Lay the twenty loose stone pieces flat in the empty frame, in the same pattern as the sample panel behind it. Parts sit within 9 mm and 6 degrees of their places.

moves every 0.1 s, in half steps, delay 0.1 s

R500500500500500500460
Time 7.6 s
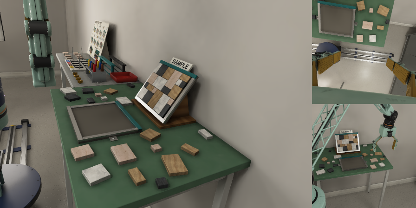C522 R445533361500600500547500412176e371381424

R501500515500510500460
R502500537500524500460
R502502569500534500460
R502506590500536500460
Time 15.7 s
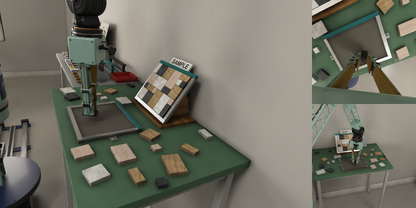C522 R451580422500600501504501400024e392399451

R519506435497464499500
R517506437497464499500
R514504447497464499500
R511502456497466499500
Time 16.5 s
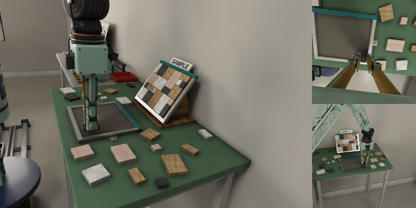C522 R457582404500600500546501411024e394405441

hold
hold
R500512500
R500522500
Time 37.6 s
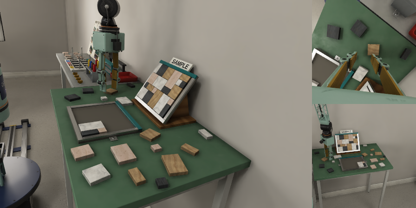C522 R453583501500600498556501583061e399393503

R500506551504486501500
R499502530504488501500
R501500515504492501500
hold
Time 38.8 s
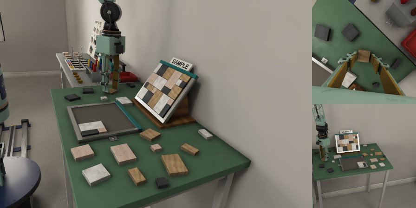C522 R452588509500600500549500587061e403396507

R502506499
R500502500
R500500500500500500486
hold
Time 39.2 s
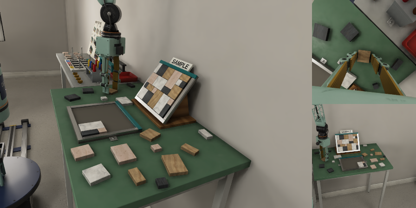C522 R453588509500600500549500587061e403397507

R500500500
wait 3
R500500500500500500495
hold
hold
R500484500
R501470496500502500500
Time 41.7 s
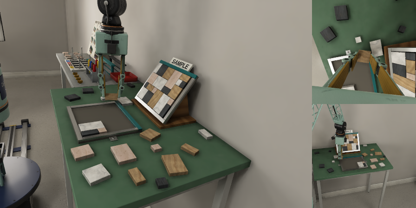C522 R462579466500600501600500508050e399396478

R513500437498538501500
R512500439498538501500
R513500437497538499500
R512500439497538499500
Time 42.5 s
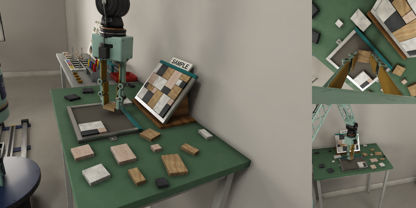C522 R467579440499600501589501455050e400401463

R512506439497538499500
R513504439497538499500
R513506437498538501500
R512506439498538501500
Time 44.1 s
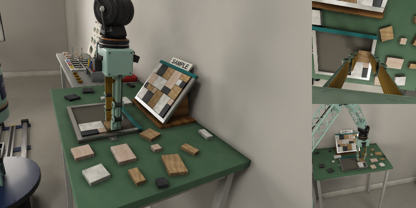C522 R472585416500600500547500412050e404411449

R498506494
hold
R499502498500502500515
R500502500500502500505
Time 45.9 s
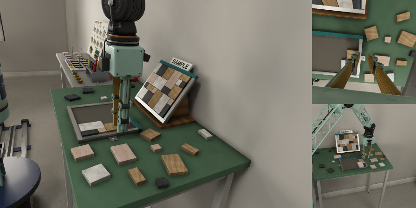C522 R483580399499600501542501409035e406418441

R559502417497506497500
R558502415497508497500
R558502415497508497500
R558504415497506497500
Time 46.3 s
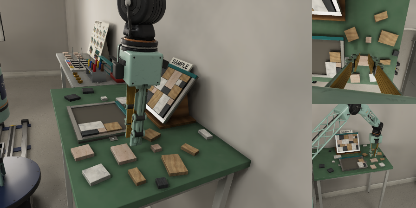C522 R495580382499600501538502407035e411432432

R559510417497506497500
R559512417497506497500
R556516420497506497500
R552516428497506497500
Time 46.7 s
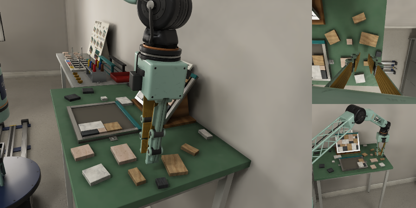C522 R507582366498600502534502406035e417452423

R542512442496508495500
R532508456496506495500
R518504473497504497500
R512504485497504497500
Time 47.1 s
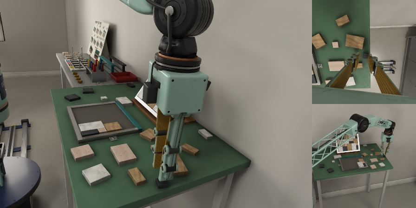C522 R513583356499600501530502405035e419466418

hold
R502500499
hold
hold
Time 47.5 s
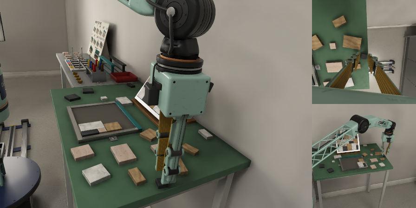C522 R514584356500600500529500404035e419466418

R500510500
R499520498500498500500
R499526498
R500520500
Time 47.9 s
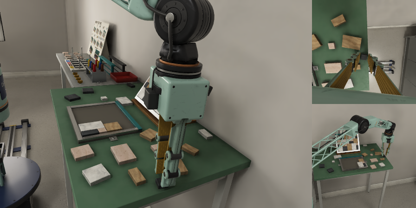C522 R514587355500600500530500404035e420468417

R500510500
R502504499
hold
R500500500
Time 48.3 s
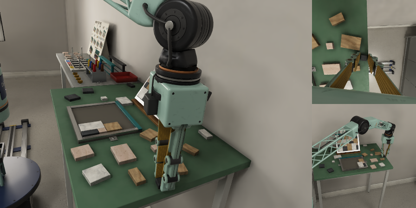C522 R514588355500600500530500404035e420469417

R500500500500500500486
R500500500
hold
hold
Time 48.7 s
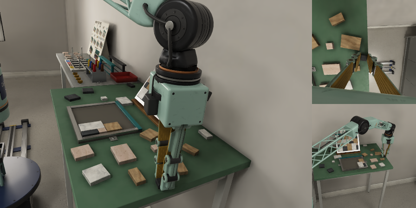C522 R514589355500600500530500404025e420469417

hold
hold
R500500500500500500495
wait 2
R500484500
R499468503
R491460518500496500500
R481466538500494500500
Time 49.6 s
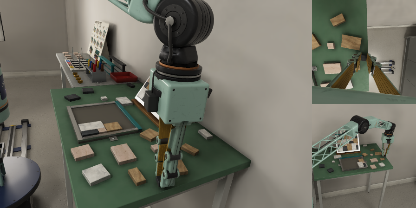C522 R514584356500600500530500405024e419464418

R470476563501494502500
R462478578501494502500
R459490585501494502500
R457494586501494504500
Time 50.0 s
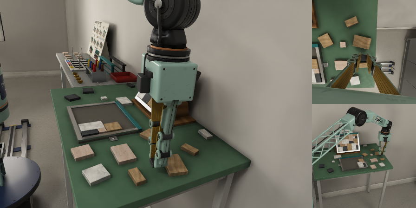C522 R508580369501600499534499406024e415443427

R457498588501494504500
R457498588503494503500
R459498587503494503500
R459500585503494503500
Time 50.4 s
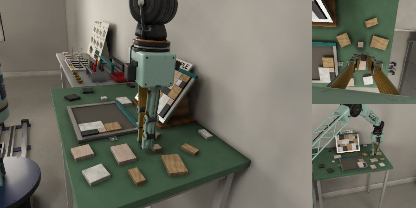C522 R499580387502600499538498408024e411428437

R459504585504494505500
R459506585503494503500
R460508583503494503500
R461508578503494503500
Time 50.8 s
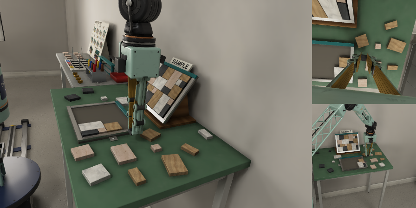C522 R490581405501600499542498409024e408418446

R470504563503494503500
R477502545503494503500
R488500527
R494500515503498501500
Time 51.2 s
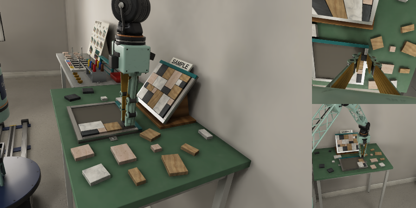C522 R484581417500600499546499411024e407413452

R497500505
hold
hold
hold
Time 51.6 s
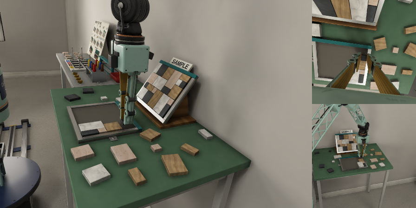C522 R484581418500600500547500411024e407413452

R500512500
R500522500
R499528498
R498520494
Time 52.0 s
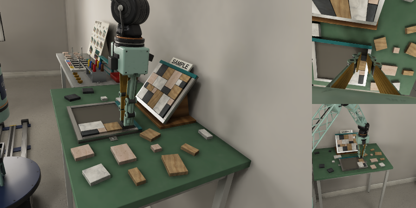C522 R484585418500600500546500411024e409416451

R498512494
R499506498500500500515
R500500500500498500505
hold
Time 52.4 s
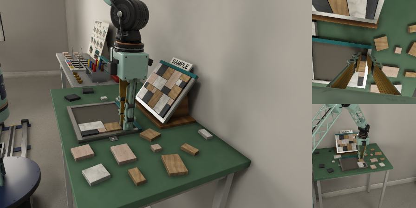C522 R483587417500600500547500412024e409417450

hold
hold
hold
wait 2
R500488500
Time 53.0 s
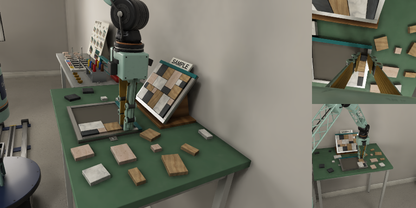C522 R483587417500600500547500412030e409417450

R501478497500502500540
R513472483500504500540
R530478465500506500540
R546486449500508500540
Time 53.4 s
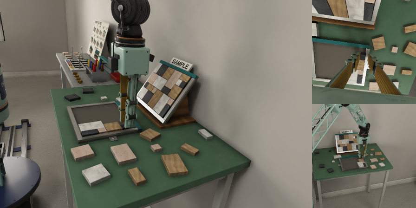C522 R486582414500600500545500411047e408416449

R555492438500510500540
R562496431500510500500
R561500429499508498500
R561502429497508499500
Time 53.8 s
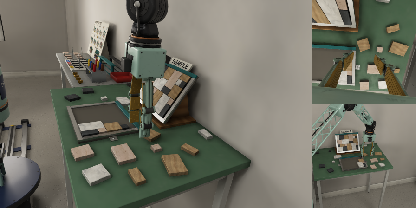C522 R498580400499600501539501408087e413427442

R563504431497508497500
R563508431497508497500
R561512429497508497500
R561516429499508496500
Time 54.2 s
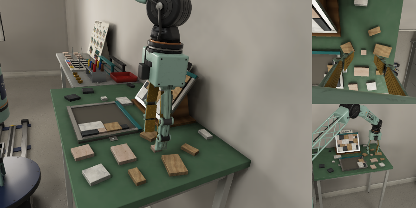C522 R511581386498600501534501406087e419443435

R558516434499510496500
R548512446497510497500
R536508461496508495500
R522504476496506495500
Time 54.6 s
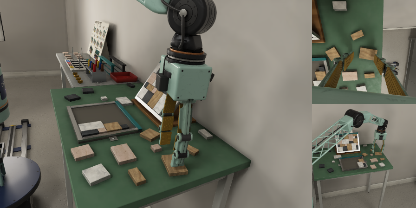C522 R520583375498600501528502404087e424461429

R512500485497504497500
hold
hold
hold
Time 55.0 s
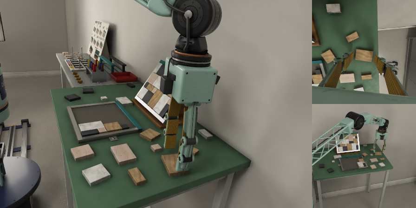C522 R522584373499600500526500403087e424463428

hold
R500512500
R499522498
R499526498
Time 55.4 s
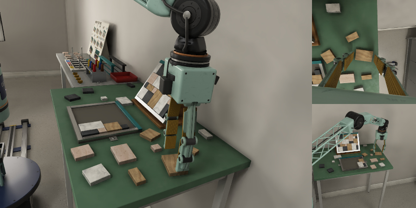C522 R522586373500600500526500403087e425463428

R500520500
R500510500
R500506500
hold
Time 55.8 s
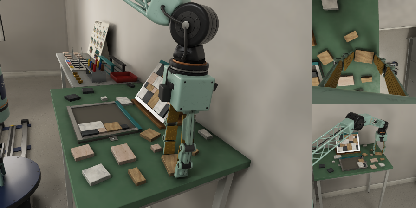C522 R522589373500600500526500403087e425465428

R500500500500500500486
hold
hold
hold
hold
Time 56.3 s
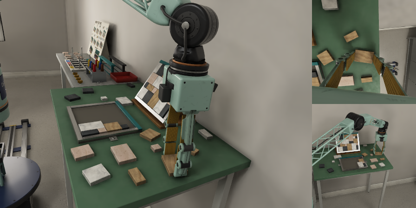C522 R522589373500600500526500403077e425465428

hold
R500500500499500498495
hold
hold
hold
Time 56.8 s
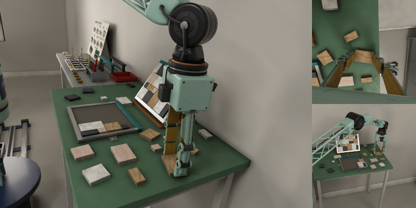C522 R522589373500600500526500403076e425464428

R500484500
R499470503500498500500
R483458512500486500500
R468464523501472502500
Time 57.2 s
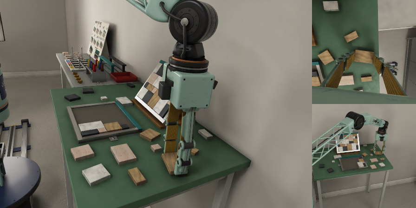C522 R522585374501600500527500404076e423459429

R454472532501464502500
R449478536501464502500
R444490540501464502500
R442494540501464504500
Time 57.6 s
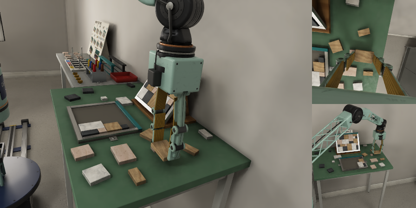C522 R512580380501600499551499414076e417441433

R444498542501464504500
R444498540503464503500
R444498540503464503500
R444498540503462503500
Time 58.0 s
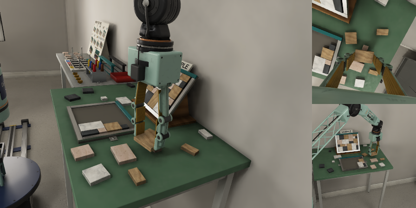C522 R500580389501600499571498430076e412429437

R444498542501462504500
R444498542501464504500
R444498542501464504500
R446498539501464504500
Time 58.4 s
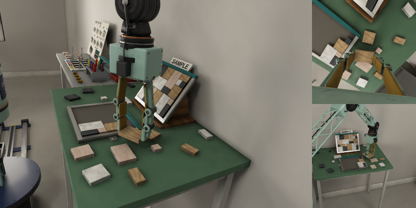C522 R488580397501600499588499452076e406419441

R444498540501464504500
R444498540501464504500
R444498540503464503500
R444498540503464503500
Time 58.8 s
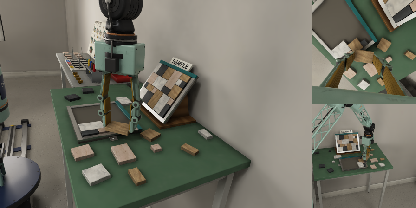C522 R477580405501600499597499477076e401411445

R444502540503464501500
R444502542501464502500
R444504540501464504500
R444504540501464504500
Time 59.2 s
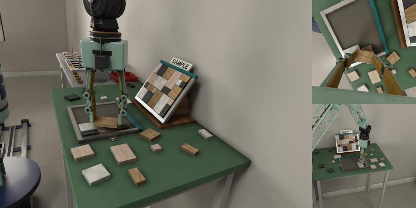C522 R465580414501600499600499503076e397404449

R444506540501464504500
R446506539501464502500
R452502535501464504500
R461502528503464503500
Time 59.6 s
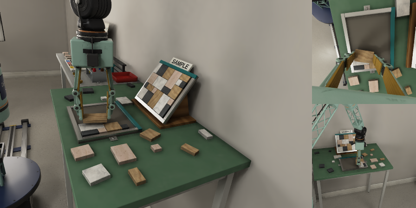C522 R453581422501600499596499530076e393399452

R477500518503472503500
R488500508503482501500
R495500504501492502500
hold
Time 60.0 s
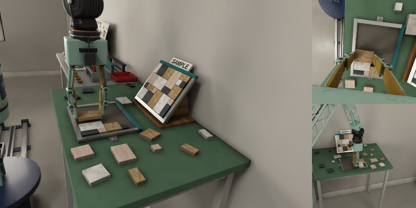C522 R449582425500600500589500546076e392397453

hold
hold
R500510500
R500522500
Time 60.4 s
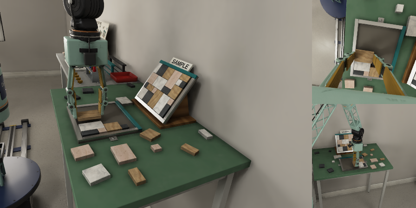C522 R449582425500600500589500546076e392398453

R499526496
R498518494
R499510496
R501506497500498500514
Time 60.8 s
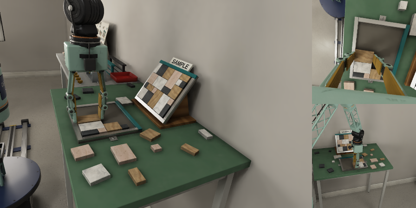C522 R449586424500600500589500546076e395401451

R500502500500500500505
hold
R500500500
hold
